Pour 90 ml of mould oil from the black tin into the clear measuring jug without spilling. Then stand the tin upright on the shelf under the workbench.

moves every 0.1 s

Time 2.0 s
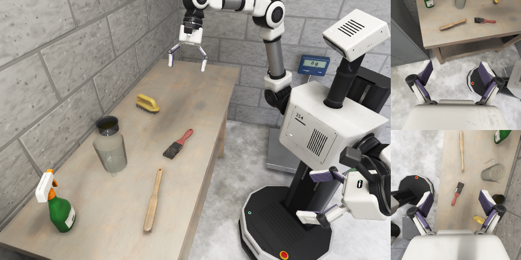C540 R490598447485590459401488510096e568568502 L556612330437565543552493585096e656575350

R501499501 L501499501
R498501502500501500500
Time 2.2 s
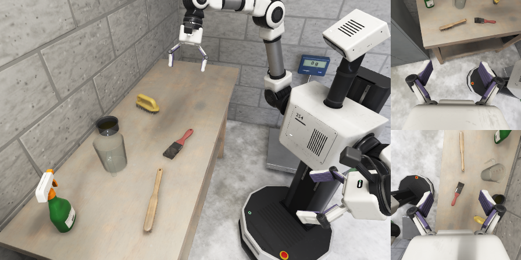C540 R490598447485590459401488510096e568568502 L556612330437565543552493585096e656575350

R493505503500502500497
R484512506500503500500
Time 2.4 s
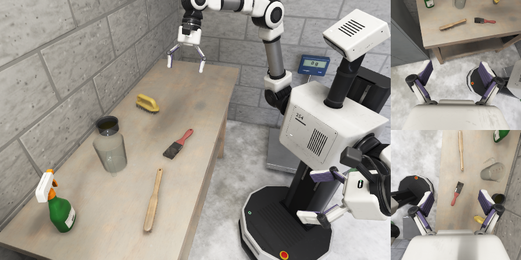C540 R488599447484590460401488511093e567568502 L556612330437565543552493585096e656575350

R475518508500506500496
R467525512500508500500
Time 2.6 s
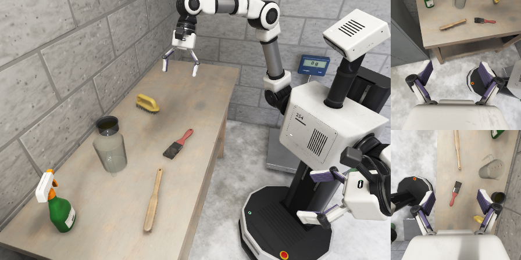C540 R482604449483590461402488516090e563570503 L556612330437565543552493585096e656575350

R461530515499510500497
R458534517499511501500
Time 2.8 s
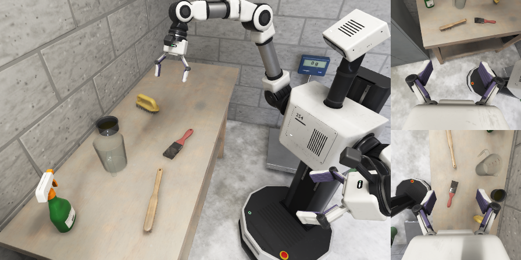C540 R476609451481590461403489521087e558572504 L556612330437565543552493585096e656575350

R457536519499513502497
R458537520499513503500
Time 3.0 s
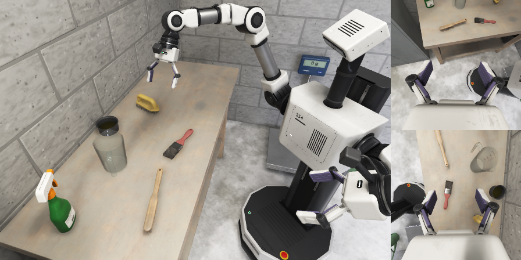C540 R464618455476590462406488532083e552575506 L555612330437565543552493585096e656575350

R460536521499513504496
R461536521499513504500
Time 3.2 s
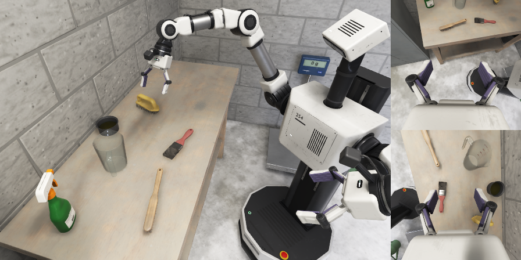C540 R458624459472589463408487538079e547578508 L556612330437565543552493585096e656575350

R462537522499514505497
R462538522499514505500
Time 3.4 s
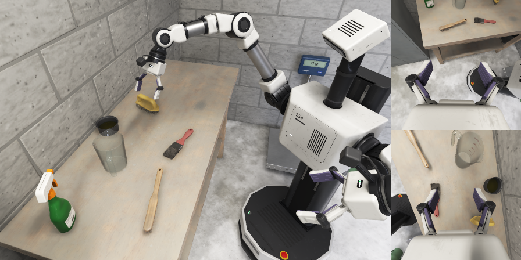C540 R448634464465587466414485549076e542581510 L556612330437565543552493585096e656575350

R462538522498513505497
R463538523498513506500
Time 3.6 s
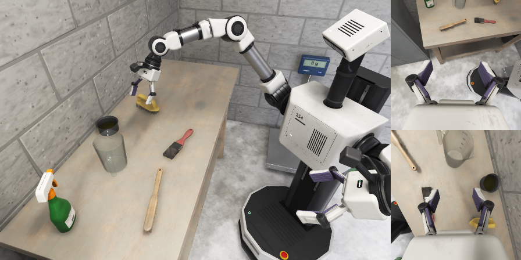C540 R440642468460586468419483556073e537585512 L556612330437565543552493585096e656575350

R464538524498514506500
R464538524498514506500
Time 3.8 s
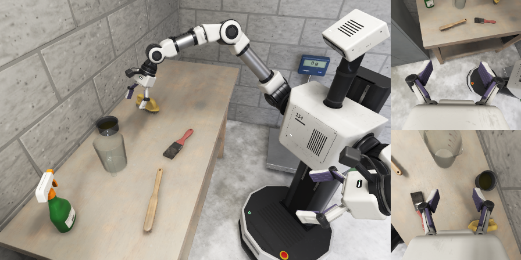C540 R432650473454584471426482564073e532590514 L555612330438565543552493585096e656575350

R464539524498514506497
R465540524498513507500
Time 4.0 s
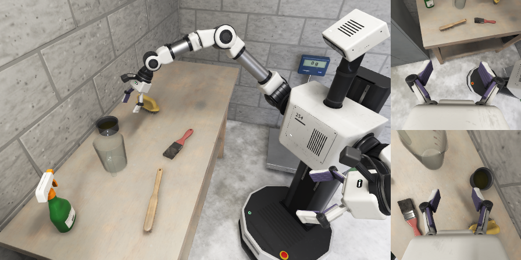C540 R424658478449582474432480571070e528595514 L556612330437565543552493585096e656575350

R465540524498513507500
R469537523498513507500
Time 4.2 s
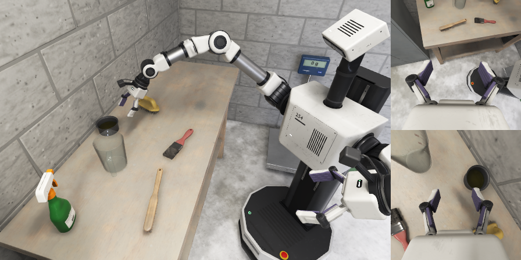C540 R417667483443579477440479577070e523600515 L555612330437565543552493585096e656575350

R473531520498512507500
R480524516499509506500
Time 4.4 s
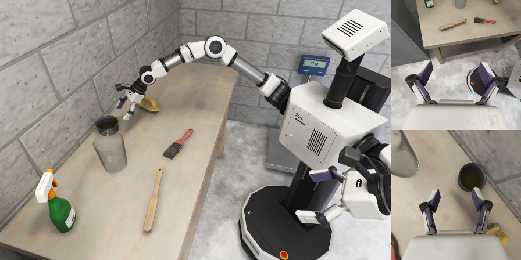C540 R412673487438576481447478582070e519605515 L555612330438565543552493585096e656575350

R487515511499506504500
R494507506
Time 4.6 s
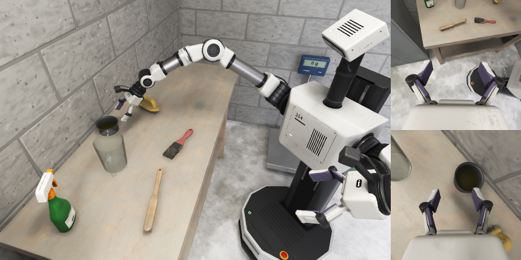C540 R409676489436575482450477584070e517608515 L555612330438565543552493585096e656575350

R499502502
hold
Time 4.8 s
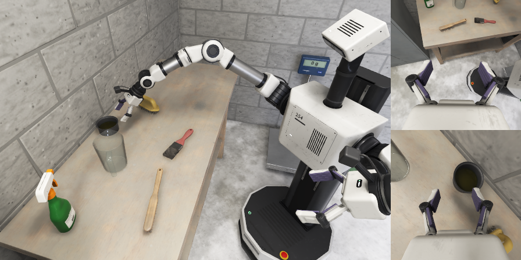C540 R409677489436575483450477584070e517609515 L555612330438565543552493585096e656575350

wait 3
R502498500
R503498500
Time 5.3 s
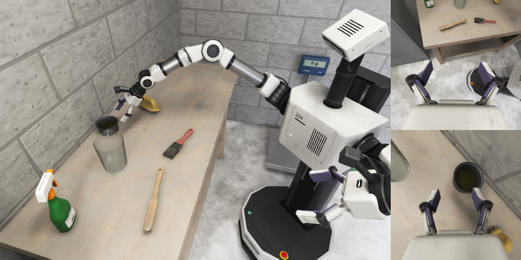C540 R409676489436575483451477584070e517609515 L555612330438565543552493585096e656575350

hold
hold
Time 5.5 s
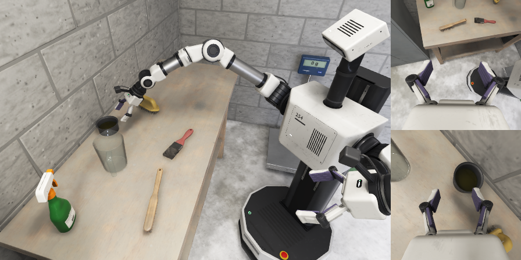C540 R409676489436575483451477584070e517609515 L555612330438565543552493585096e656575350

R501499500500500501494
R498503499
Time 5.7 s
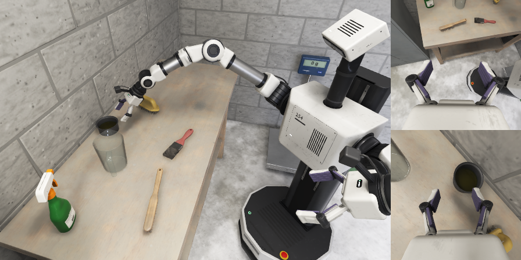C540 R409676489435574483451477584067e517609515 L555612330438565543552493585096e656575350

R494509497500501500480
R488517495
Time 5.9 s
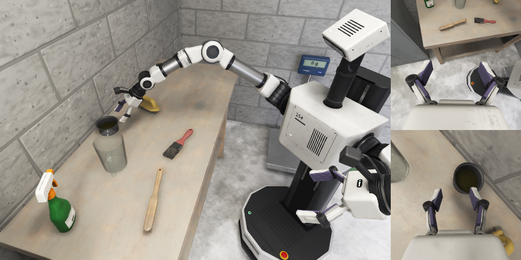C540 R408678488435574483451477584053e516611513 L556612330438565543552493585096e656575350

R482524493500500500483
R479527492
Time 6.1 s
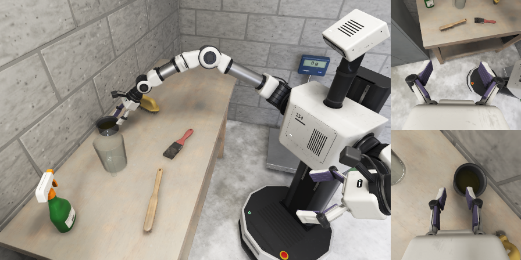C540 R404683487436575483451477584036e512616510 L556612330438565543552493585096e656575350

R479525492500500501495
R483521494
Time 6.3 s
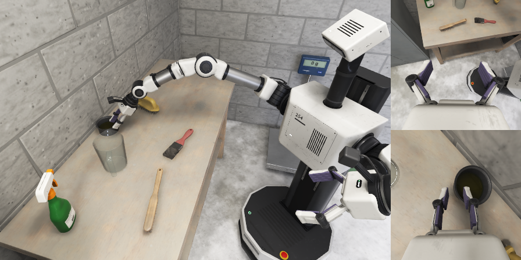C540 R399689485436575483451477584031e509624506 L555612330438565543552493585096e656575350

R486516496
R491511497
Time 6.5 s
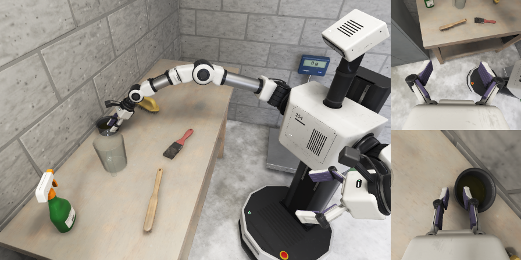C540 R396692484436575483451477584031e507630503 L555612330438565543552493585096e656575350

R495507498
hold
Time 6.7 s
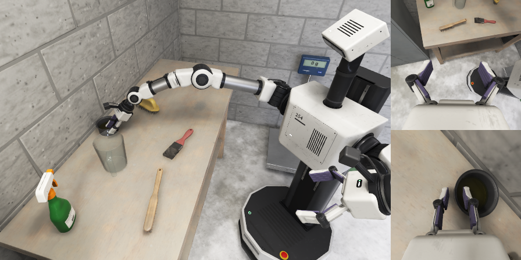C540 R394694484436575483451477584031e506634502 L555612330438565543552493585096e656575350

hold
hold
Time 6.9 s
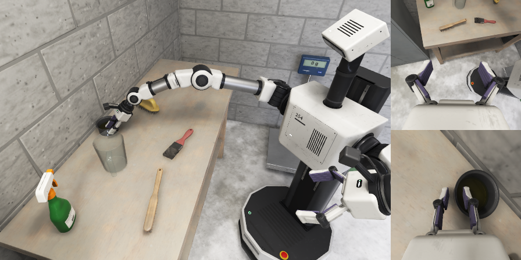C540 R394695484436575483451477584031e505634501 L555612330438565543552493585096e656575350

R502499500500500501469
hold
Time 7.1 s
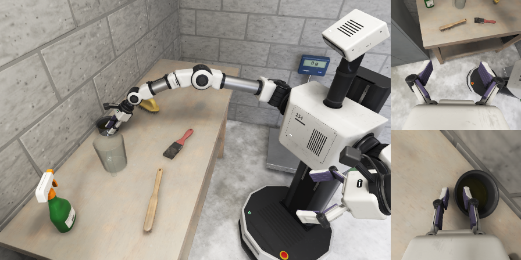C540 R394695484435574483451476584030e506634501 L556612330438565543552493585096e656575350

R502499500500500500500
hold
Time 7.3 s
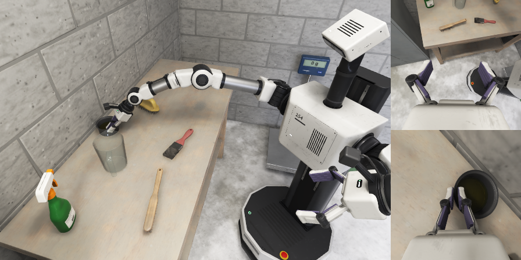C540 R394695484435574483451476584009e506634502 L555612330438565543552493585096e656575350

hold
R502496501
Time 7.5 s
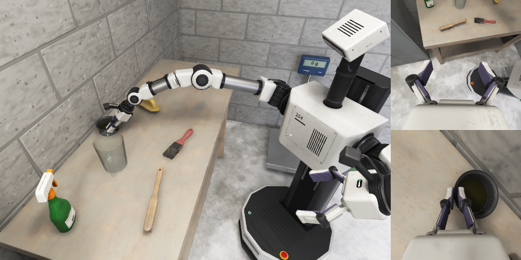C540 R394695484435574483451476584009e506634501 L555612330438565543552493585096e656575350

R502492501
R502484501
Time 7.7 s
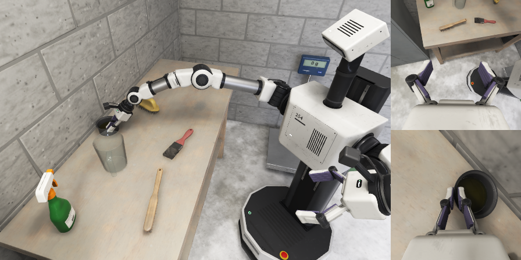C540 R394694484435574483451476584008e506633502 L555612330438565543552493585096e656575350

R502478500
R502474500
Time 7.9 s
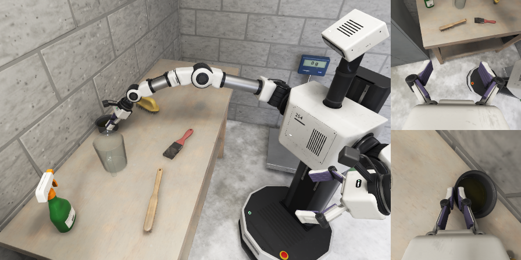C540 R394691484435574483451477584008e506632502 L555612330438565543552493585096e656575350

R502476500
R502481500
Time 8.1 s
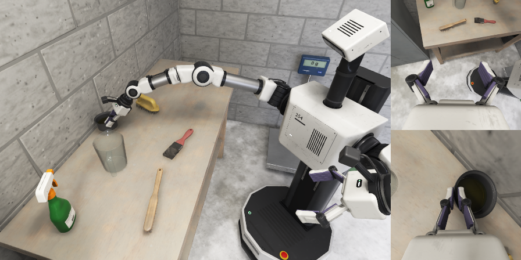C540 R394685484435574483451477584008e507630502 L555612330438565543552493585096e656575350

R502487500
R502493500
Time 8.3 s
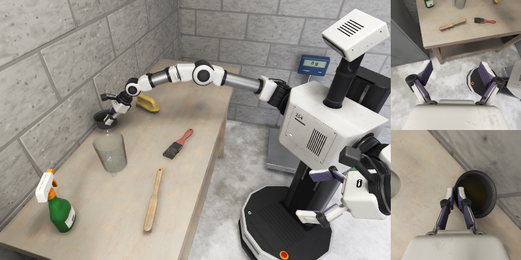C540 R394683484435574483451477584008e507629502 L555612330438565543552493585096e656575350

hold
hold
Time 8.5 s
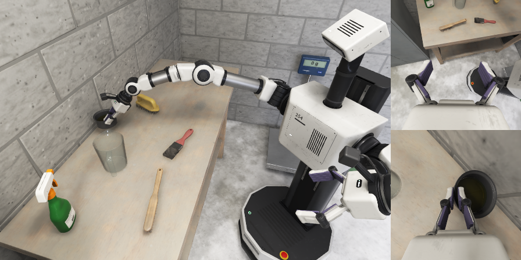C540 R394682484435574483451477584008e507629502 L555612330438565543552493585096e656575350

R503495498501500501500
R503492496502499501500
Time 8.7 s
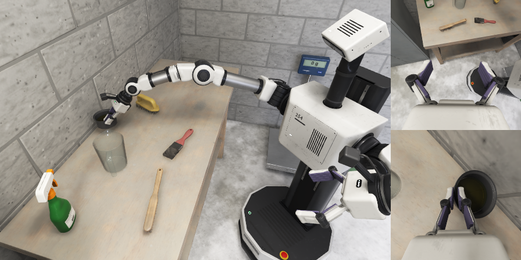C540 R394682484435574483451477584008e507628502 L555612330438565543552493585096e656575350

R505486493502498501500
R507482490502496501500
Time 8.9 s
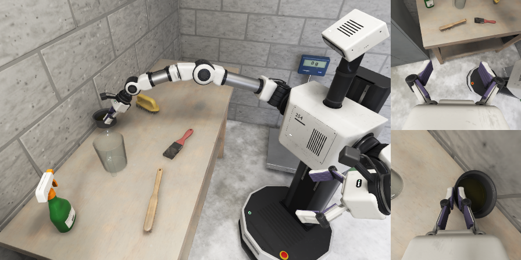C540 R394680482435574483450475583008e508627501 L555612330438565543552493585096e656575350

R509476486502495501500
R510472483502495501500
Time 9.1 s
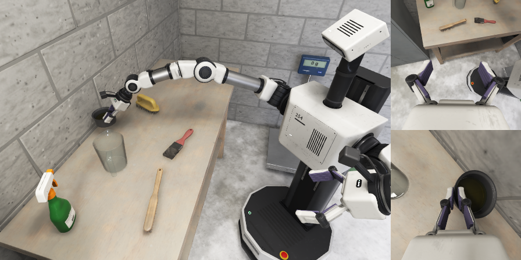C540 R396676480435574482447474581008e509624501 L555612330438565543552493585096e656575350

R513466478502494501500
R516463473502493501500
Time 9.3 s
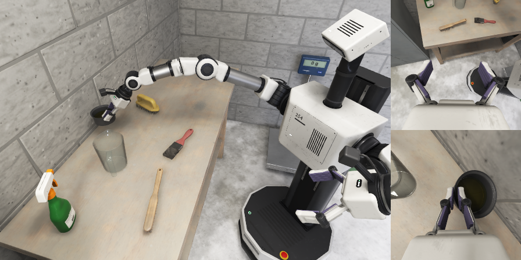C540 R398669475436574480444473579008e511620499 L555612330438565543552493585096e656575350

R518463469502493501500
R520465466501493501500
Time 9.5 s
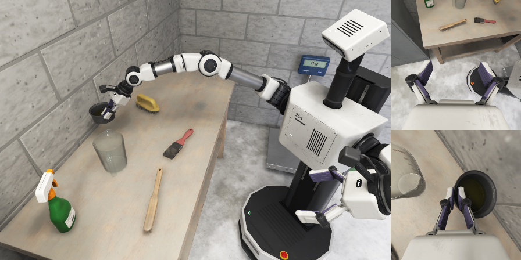C540 R401662469436574478441471575008e513614497 L555612330438565543552493585096e656575350

R521469464500492501500
R522474462500492500500
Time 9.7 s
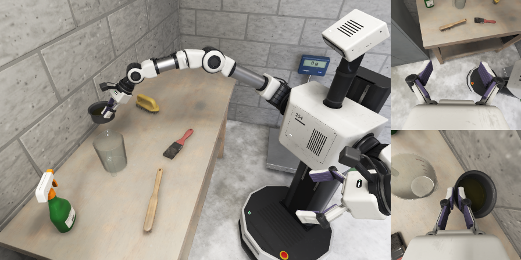C540 R405655461437574475437471572008e516610495 L555612330438565543552493585096e656575350

R523481459500492500500
R524485457500492500500
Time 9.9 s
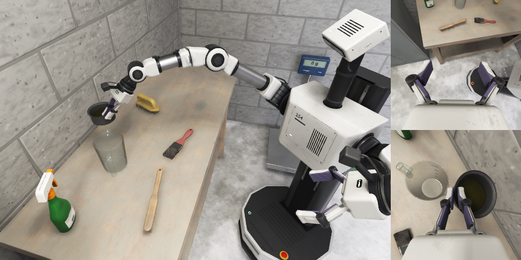C540 R409651453439574472433471568008e519606491 L555612330438565543552493585096e656575350

R525491456500492500500
R526496455500493500500
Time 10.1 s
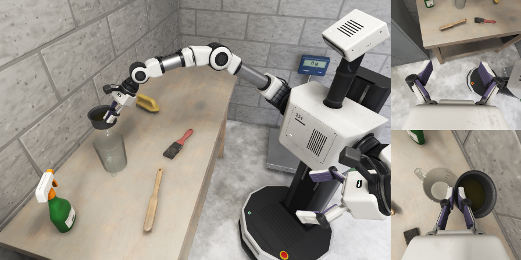C540 R414650444441574468429471565008e521603487 L555612330438565543552493585096e656575350

R527500455499493500500
R526502457499493500500
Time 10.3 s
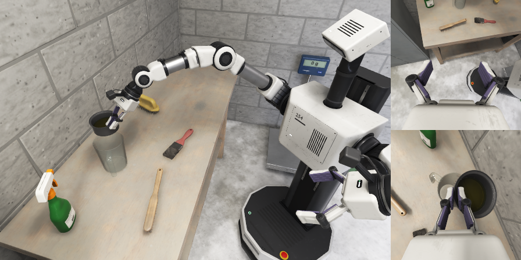C540 R420650434442574465426471561008e524601483 L555612330438565543552493585096e656575350

R524502462498494500500
R521501467497495499500
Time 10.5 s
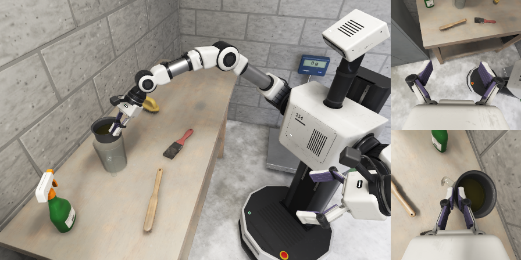C540 R423650428444574463424471559008e527599479 L556612330438565543552493585096e656575350

R517500473495495497500
R514498478494496496500
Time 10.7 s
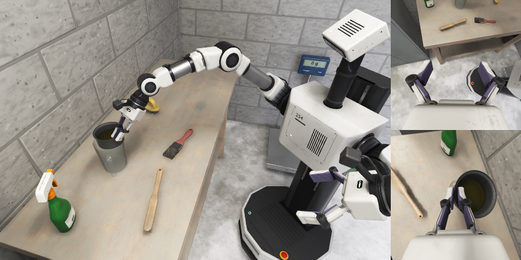C540 R428651419447574458421475556008e528599476 L556612330438565543552493585096e656575350

R510496486493498495500
R507494491492499495500
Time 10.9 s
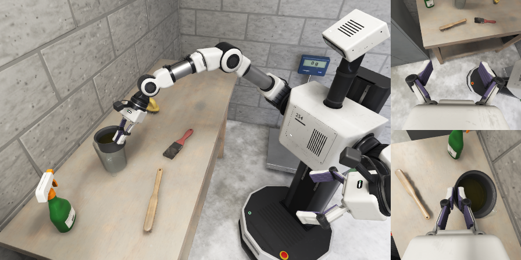C540 R430650416450574454420481556008e528599475 L556612330438565543552493585096e656575350

R504493497491499494500
R502492501490499494500
